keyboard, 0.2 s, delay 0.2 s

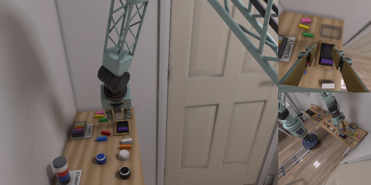R -116 543 832, -6 85 53, 99 0 12, 54. Camera 618, -1 44 90, 100 3 0

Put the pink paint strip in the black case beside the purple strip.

> a30 w34 i1 q1
